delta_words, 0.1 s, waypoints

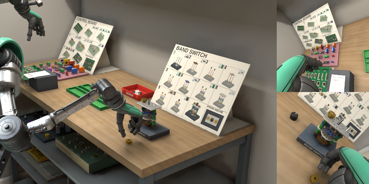R -31 637 1314, 0 100 0, 80 0 61, 28, tips 14 25 124, 24 68 125, 6 68 125, -10 41 66, -21 39 60. L -479 397 1845, 0 100 0, -32 0 -95, 96, tips 15 12 123, 21 -106 124, 4 -106 125, -13 -107 122, -28 -104 102. Base. Camera 1525, 0 34 94, 100 -1 0

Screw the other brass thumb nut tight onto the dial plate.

R down 22 close 4t501503501i500497501m500496500r500500500l500500500 L right 0 B500500500
